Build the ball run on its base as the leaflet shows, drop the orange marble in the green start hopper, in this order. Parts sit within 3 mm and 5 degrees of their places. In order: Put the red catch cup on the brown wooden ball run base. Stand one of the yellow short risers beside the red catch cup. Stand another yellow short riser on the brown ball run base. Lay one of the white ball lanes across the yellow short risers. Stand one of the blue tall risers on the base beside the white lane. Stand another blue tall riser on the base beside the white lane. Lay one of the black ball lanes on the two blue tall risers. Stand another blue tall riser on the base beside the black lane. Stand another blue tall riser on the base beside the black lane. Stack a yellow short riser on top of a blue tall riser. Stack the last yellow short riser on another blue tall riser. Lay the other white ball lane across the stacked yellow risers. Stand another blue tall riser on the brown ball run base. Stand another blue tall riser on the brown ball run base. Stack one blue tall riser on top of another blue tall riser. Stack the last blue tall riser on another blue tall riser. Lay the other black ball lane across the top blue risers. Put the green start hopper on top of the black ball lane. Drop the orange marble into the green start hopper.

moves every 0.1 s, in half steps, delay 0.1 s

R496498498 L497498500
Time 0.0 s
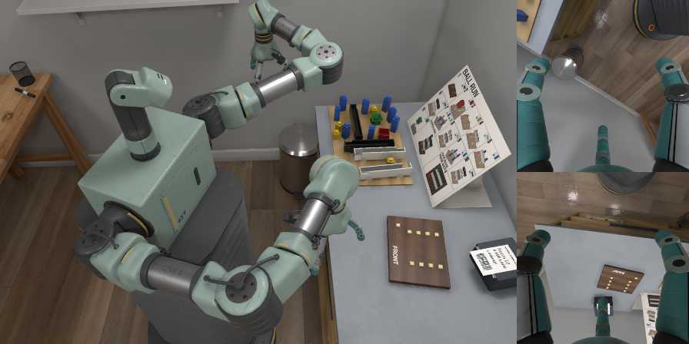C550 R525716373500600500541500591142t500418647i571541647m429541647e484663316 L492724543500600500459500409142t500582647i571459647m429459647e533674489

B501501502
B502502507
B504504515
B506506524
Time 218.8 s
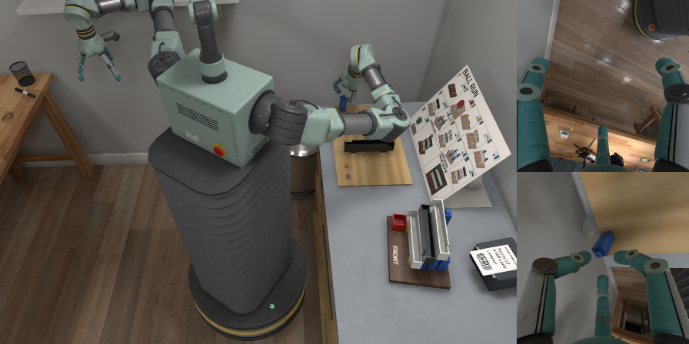C550 R568765567492593536425518436037t500473646i522513647m477513647e584722475 L340724567500600500581500442142t500582647i571459647m429459647e401674596

hold
hold
R500498497
hold
hold
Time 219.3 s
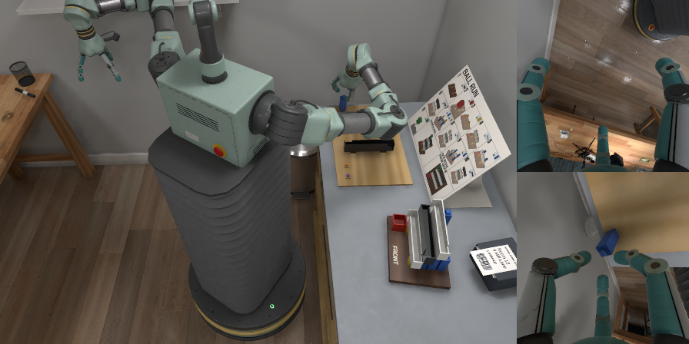C550 R567765568493593537425519437037t500473646i522513647m477513647e583723478 L340724566500600500581500442142t500582647i571459647m429459647e401674596

hold
R502496496
hold
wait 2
R502522496501502502500t500501500
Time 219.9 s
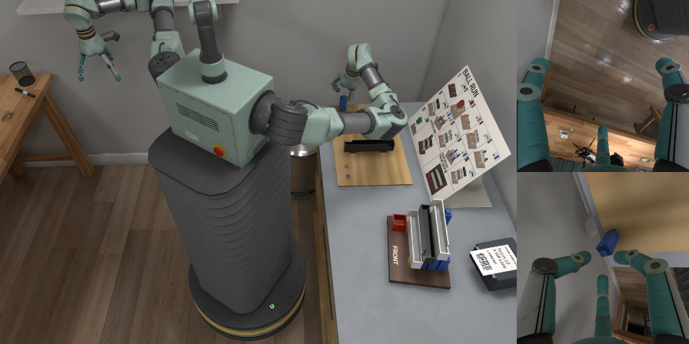C550 R567765568493593537425519437037t500473646i522513647m477513647e583723478 L340724566500600500581500442142t500582647i571459647m429459647e401674596

R503546498
R502562496
R500554497
R500536497500500500500
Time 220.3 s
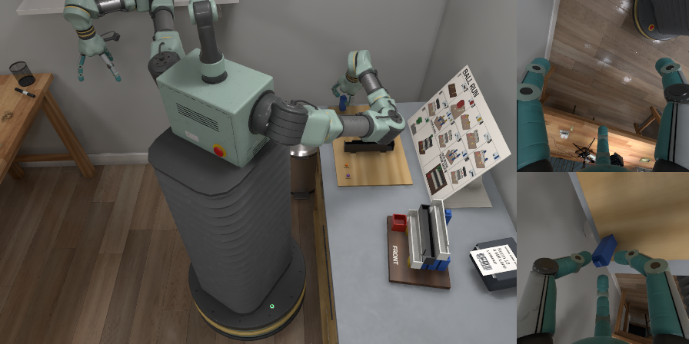C550 R568773568492593537424519438036t500474646i522513647m477513647e582726477 L340724566500600500581500442142t500582647i571459647m429459647e401674596

hold
R500502497
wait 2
Rt500504500i495497500m504498500
hold
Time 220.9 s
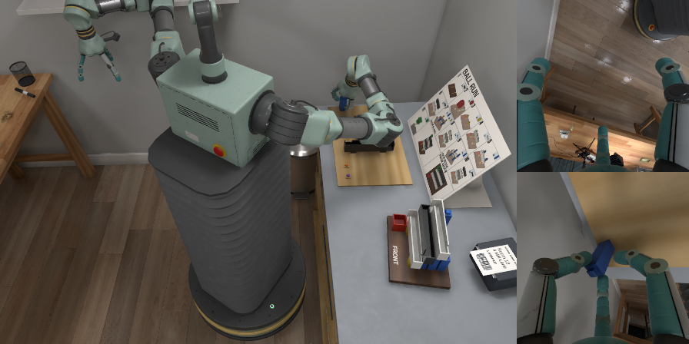C550 R567776568492593537424519437036t500474646i522513647m477513647e581729477 L340724566500600500581500442142t500582647i571459647m429459647e401674596

Rt500504500m504498500
Rt500504500i495497500m504497500
Rt500504500i495497500m504497500
Rt500504500i495497500m504497500
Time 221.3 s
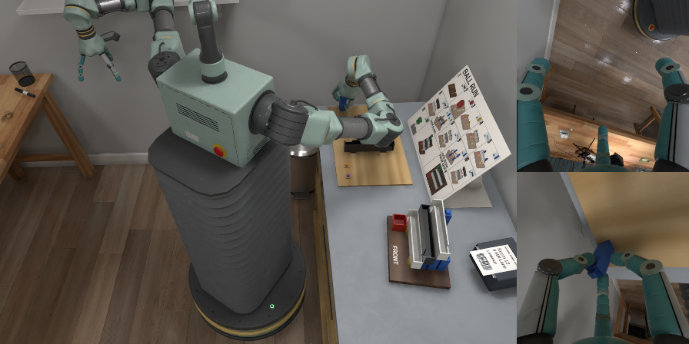C550 R568776568492593537424518437026t500479646i517510647m481511647e581729476 L340724566500600500581500442142t500582647i571459647m429459647e401674596

Rt500499500i495497500m500500499
Ri495497500
Ri495497499
Ri495497500
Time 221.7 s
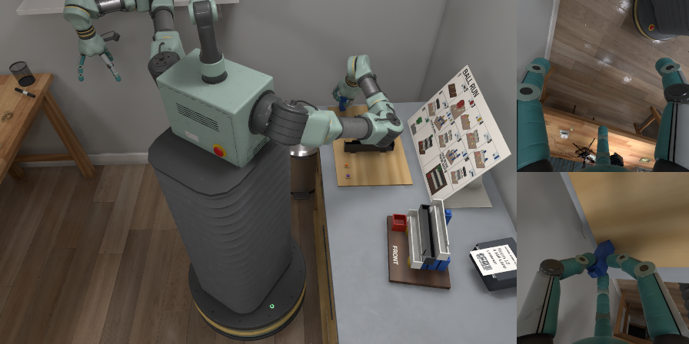C550 R568776568492593537424519438021t500479647i512507647m482511647e581729476 L340724566500600500581500442142t500582647i571459647m429459647e401674596

Ri495497500
Ri495497500m499500500
Rt500503499i497498498m502498499
Rt500508497i492495494m508495496
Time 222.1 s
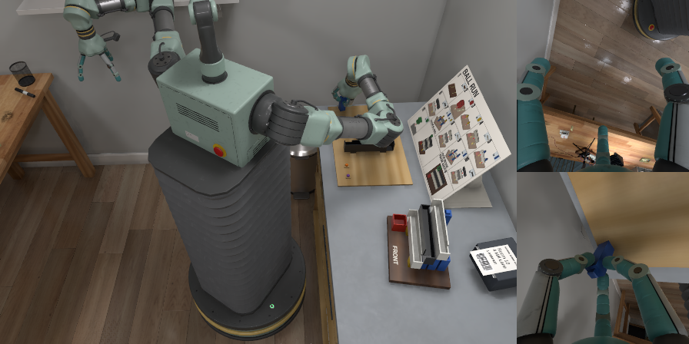C550 R568776568492593537424518438018t500478647i507504647m482511646e581729476 L340724566500600500581500442142t500582647i571459647m429459647e401674596

Rm509495496
Rt500508497i492496495m510494496
Rt500508497i492496495m510494496
hold
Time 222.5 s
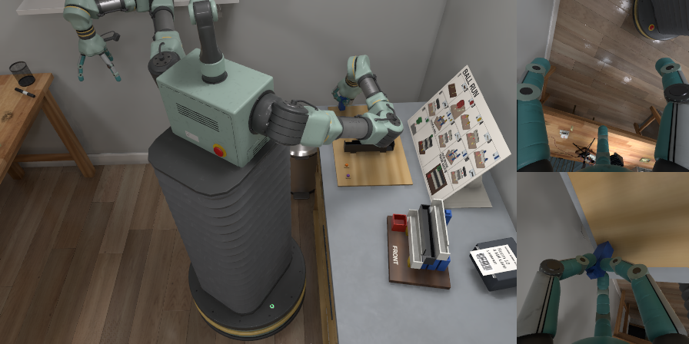C550 R568776568492593537424518437013t500481646i504502645m483510645e581729476 L340724566500600500581500442142t500582647i571459647m429459647e401674596

Ri492495494m510493495
Rt500508496
Ri491495494m510492494
Rt500509496m511492494
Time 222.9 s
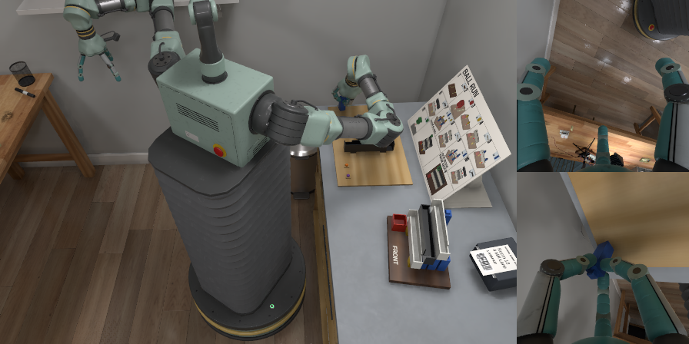C550 R568776568492593537424519437012t500481646i504502645m484510646e581729476 L340724566500600500581500442142t500582647i571459647m429459647e401674596

R501484494
R503460490500498500500
R510440470500494500500t500510496i490495494m511491494
R522434435499488498500m512491494
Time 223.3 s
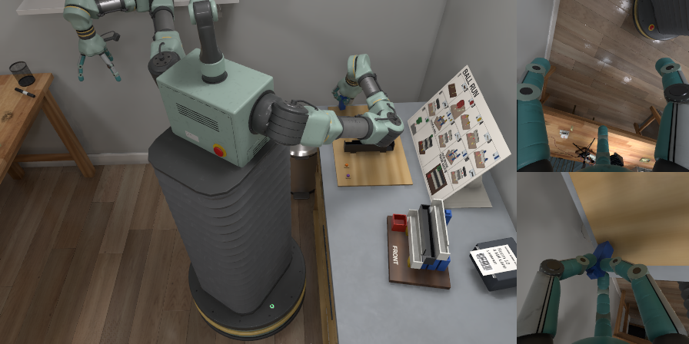C550 R568774568492593537424519437012t500481646i504502645m484510645e581728476 L340724566500600500581500442142t500582647i571459647m429459647e401674596

R534442401496482498500t500510495m512491493
R543452379496478498500t500511495i489494493m513490493
R545462371494478499500m513490492
R543468369496476501500e529470387
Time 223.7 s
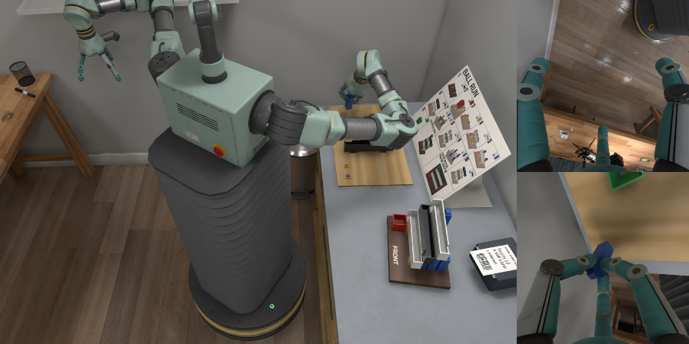C550 R573764554491593535431519431012t500482646i503502645m484510645e589721464 L340724566500600500581500442142t500582647i571459647m429459647e401674596

R543468369497476500500
R545468371497476500500
R546466370496476498500
R543466369494476499500
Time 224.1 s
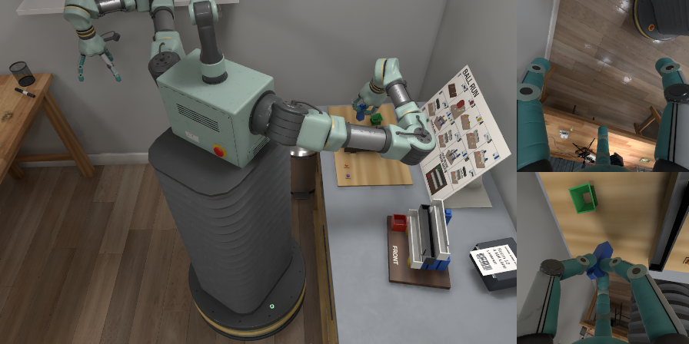C550 R580759531487594531441518421011t500482646i503502645m484510645e593715443 L340724566500600500581500442142t500582647i571459647m429459647e401674596

R543466369497476500500
R543466369497476500500
R545468371497476500500
R545466371497474500500
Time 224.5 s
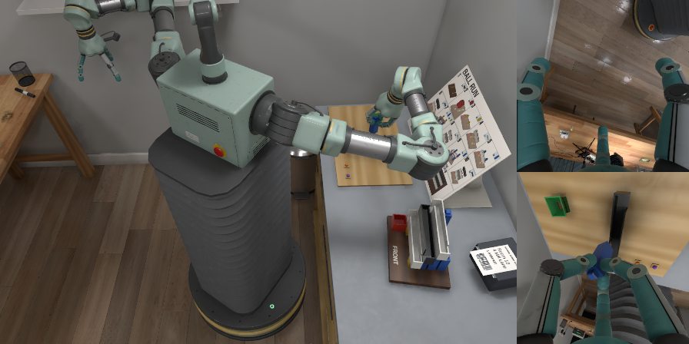C550 R588753508483595527453517413011t500482646i503502645m484510645e593705422 L340724566500600500581500442142t500582647i571459647m429459647e401674596

R545466371498476501500
R543466369498476501500
R543468369498476501500i490495493m513489492
R543468369498476501500
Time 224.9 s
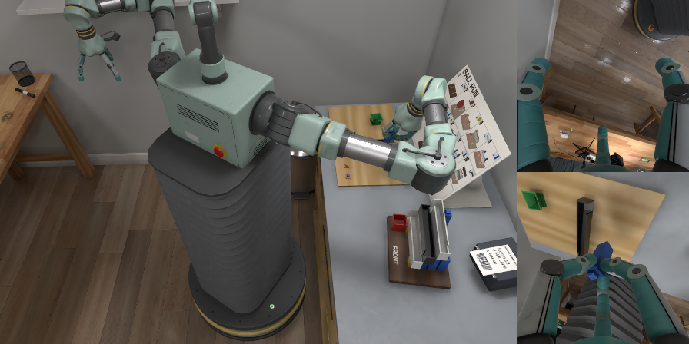C550 R596748486479595523467516407011t500482646i503502645m484510645e588694404 L340724566500600500581500442142t500582647i571459647m429459647e401674596

R543468369498476501500
R545466371498474501500
R543466372498474501500
R543466372498474501500
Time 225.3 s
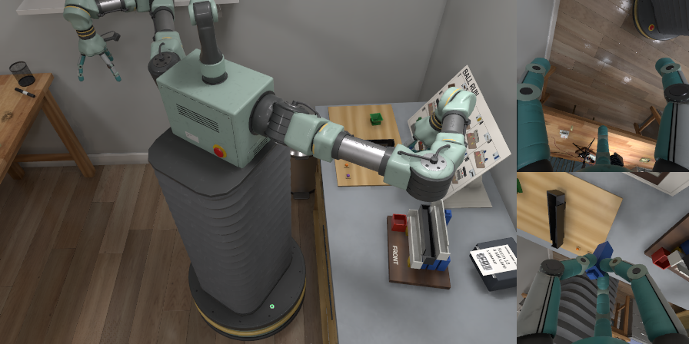C550 R604742463476595519481515403011t500482646i503502645m484510645e581683392 L340724566500600500581500442142t500582647i571459647m429459647e402674596

R542468371498476501500t500512494i491496494
R542466371501476502500
R542466371501476502500
R543466369501474502500
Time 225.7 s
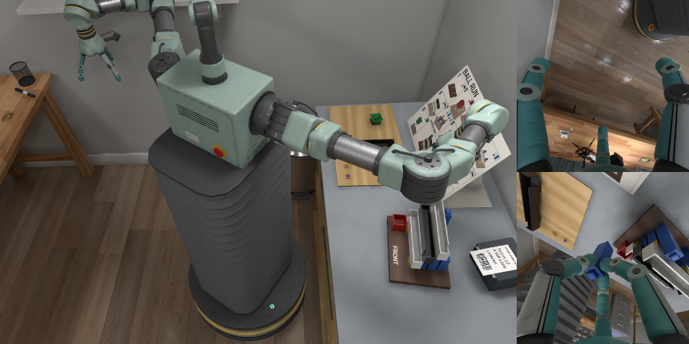C550 R611737441472595515495515401011t500482646i503502645m484510645e575675385 L340724566500600500581500442142t500582647i571459647m429459647e402674596

R543468369500474503500e496476501
R543468372500474503500e504480509
R543468372500476503500e509484516
R542468371500476503500
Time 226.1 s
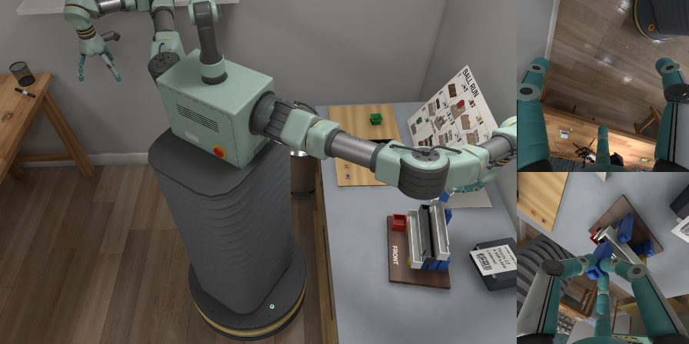C550 R619731418468594512509516402011t500482645i503502645m484510645e573670384 L340724566500600500581500442142t500582647i571459647m429459647e402674596

R539474373501476502500
R535486375502474503500
R519514397500478503500
R497550435500486503500
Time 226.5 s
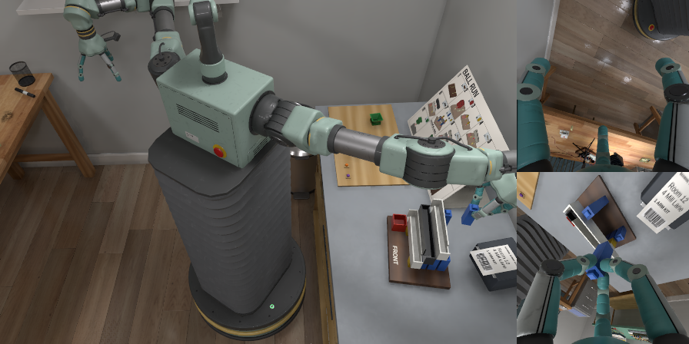C550 R627727396465593508523517404011t500482645i503502645m484510645e577668390 L340724566500600500581500441142t500582647i571459647m429459647e402674596

R476582473i492496495m514488492
R462602495
R456610505
R460600507
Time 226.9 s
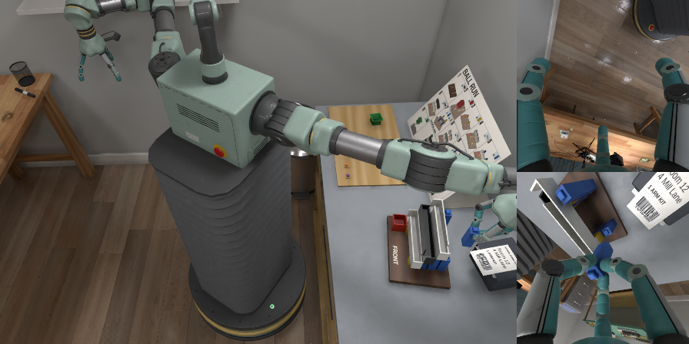C550 R625739387463593506528517406011t500482645i503502645m484510645e577672388 L340724566500600500581500441142t500582647i571459647m429459647e402674596

R469578505
R481546504
R490520500
hold
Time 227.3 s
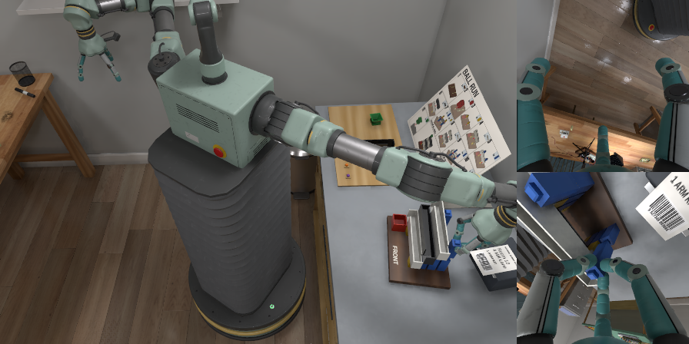C550 R619755389463593506528517406011t500482645i503502645m484510645e575675385 L340724566500600500581500442142t500582647i571459647m429459647e402674596

hold
R497496500
hold
R497494502499496496500
R495492504500494493500i493496496m514487491
